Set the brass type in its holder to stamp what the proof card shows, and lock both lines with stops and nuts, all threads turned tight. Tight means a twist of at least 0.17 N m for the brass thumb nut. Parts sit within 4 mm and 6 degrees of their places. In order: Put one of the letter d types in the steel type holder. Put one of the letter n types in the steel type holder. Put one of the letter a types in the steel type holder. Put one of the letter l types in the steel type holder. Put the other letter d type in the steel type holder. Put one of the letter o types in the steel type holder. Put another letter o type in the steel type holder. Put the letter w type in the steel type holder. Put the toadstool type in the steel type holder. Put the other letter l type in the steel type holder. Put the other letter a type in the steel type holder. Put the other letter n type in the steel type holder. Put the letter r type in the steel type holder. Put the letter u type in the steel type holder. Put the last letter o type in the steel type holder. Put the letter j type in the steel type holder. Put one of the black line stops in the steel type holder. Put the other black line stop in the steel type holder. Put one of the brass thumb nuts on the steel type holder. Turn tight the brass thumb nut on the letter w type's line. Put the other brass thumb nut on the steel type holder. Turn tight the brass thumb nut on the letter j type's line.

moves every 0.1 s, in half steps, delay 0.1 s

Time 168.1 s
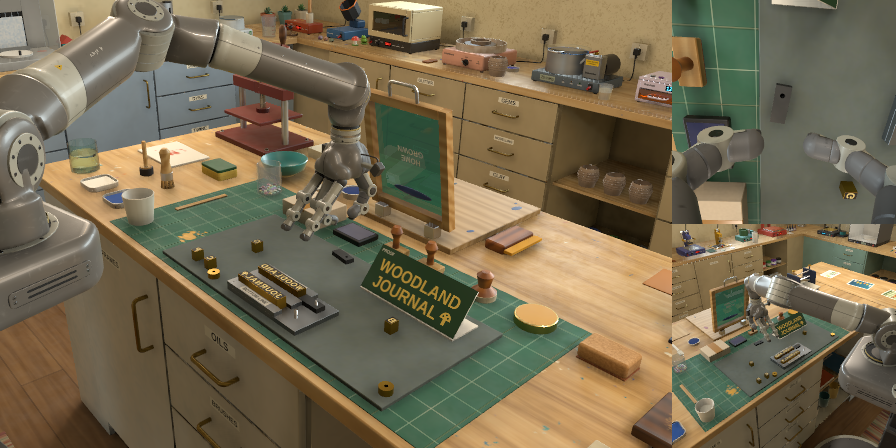C526 R505650573499600499419499441032t500471658i530625657m500526660r470624657e416553543

R502568498
R500550498
R500524498
hold
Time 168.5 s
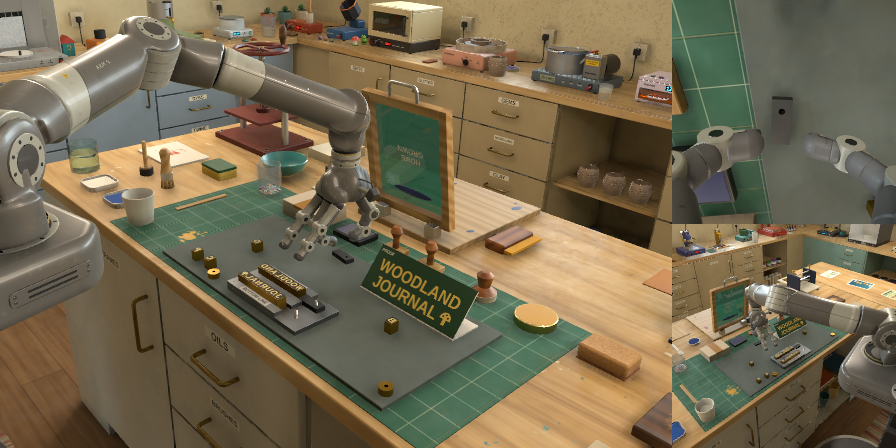C526 R505663572499600499416498445032t500471658i530624657m500526660r470624657e417560544

hold
hold
R500510502502500500500
R500520504
R502526504
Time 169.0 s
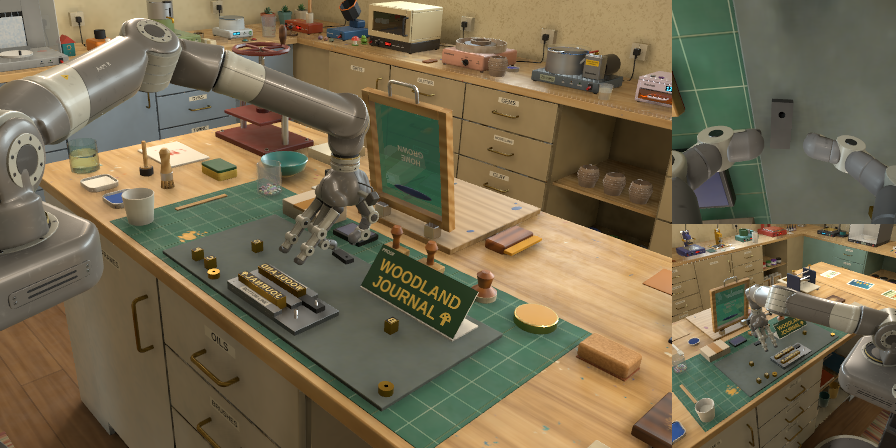C526 R505665573499600500417499445032t500471658i530624657m500526660r470624657e418561544

R500524502
R498520500e498516502
R500512500e498514502
R500504500
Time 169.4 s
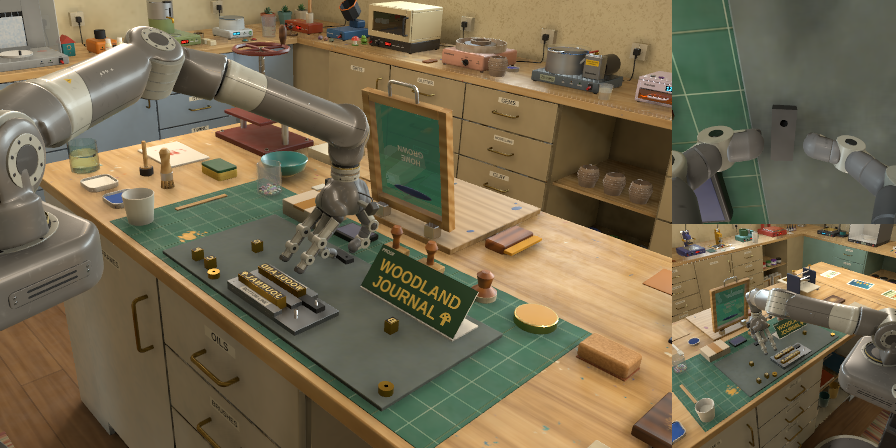C526 R505670573499600500417499445032t500471658i530624657m500526660r470624657e418564544

hold
hold
R500500500
Rt500505500m500496500
R500500500500502500500m500495500
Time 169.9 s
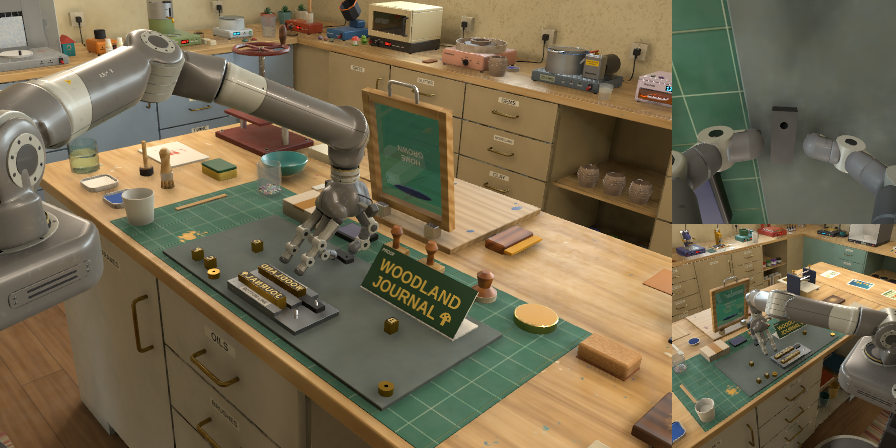C526 R505670573499600500417499445031t500472658i530624657m500526660r470624657e418564544

Rt500505500m500495500
Rt500504500m500495500
Rm500495500
Rt500503499m500495500
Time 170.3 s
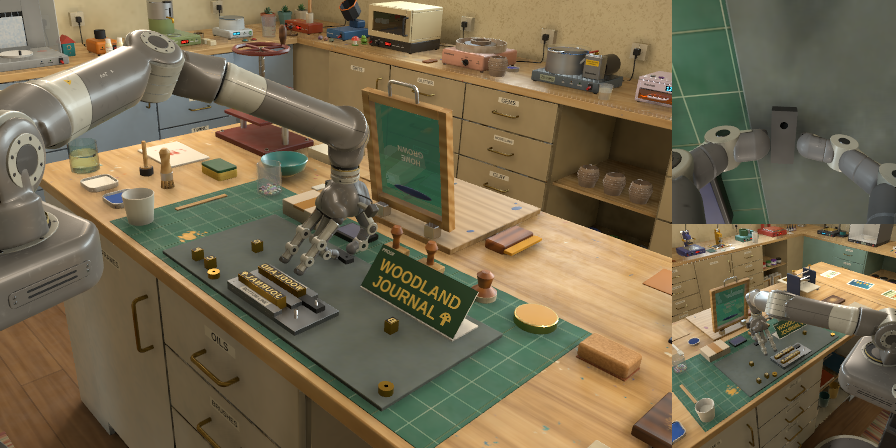C526 R505670573499600500416499446019t500477658i530624657m500520660r470624657e418564544

Rt500503499m500495500
Rt500504500m500495500
Rt500504500m500501500
Rt500500499m500498498r500500501
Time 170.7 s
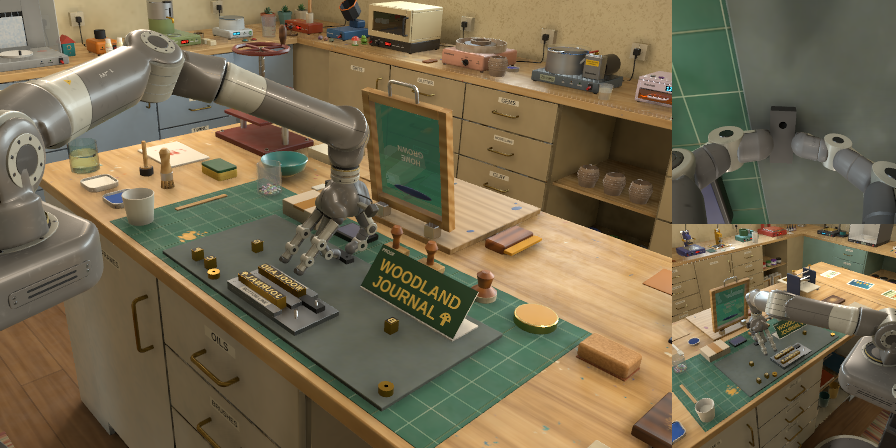C526 R505670573499600500416499446014t500479658i530624657m500517661r470624657e418564544

Rt500501498i500496504m500494497r500495504
Ri500493506r500493506
R500498500t500502498i500493506r500493506
R500482500t500503498i500493505r500497502
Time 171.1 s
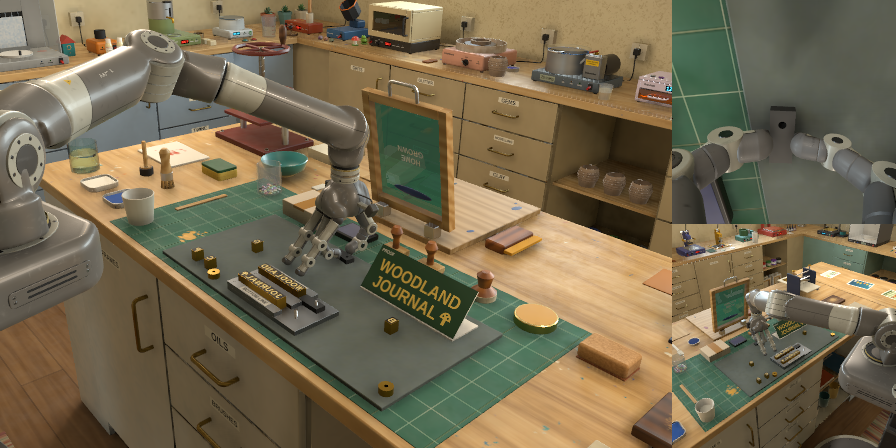C526 R505670573499600500416499446014t500478658i530619662m500515660r470615665e418564544

R500462498t500504498i500493506m500494498r500498501
R500440496t500505498i500492506m500493497r500497502
R495432488500498500500i500492505r500499501
R486454465i500493504r500501500
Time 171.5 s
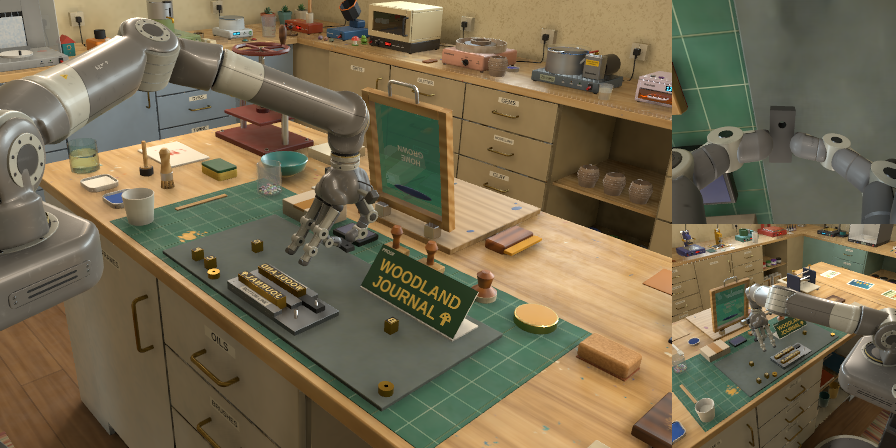C526 R504659572500600500416500445013t500479658i530610669m500515660r470608670e416556544

R475484439500496500500i500494503r500501499
R465498414500494500500i500492504
R458500396498492500500i500492504r500497502e464454496
R454500388498492502500i500492504r500495503e468456494
